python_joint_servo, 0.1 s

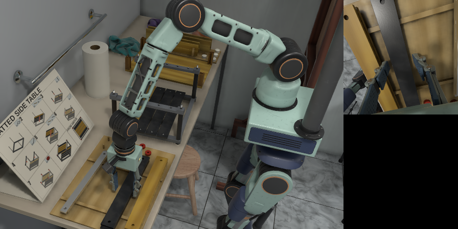R joints -20 61 23 94 -38 33 -23, 444 312 47, 0 0 -100, 100 -4 0, 61. Torso joints 444. Camera 135 1094 1049, 17 -76 -63, -96 -27 7
arm.servo_j([-0.353, 1.064, 0.398, 1.637, -0.668, 0.581, -0.395])
arm.gripper.move(0.061)
torso.move(0.444)

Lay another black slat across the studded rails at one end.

arm.servo_j([-0.352, 1.062, 0.399, 1.638, -0.667, 0.582, -0.395])
arm.gripper.move(0.038)
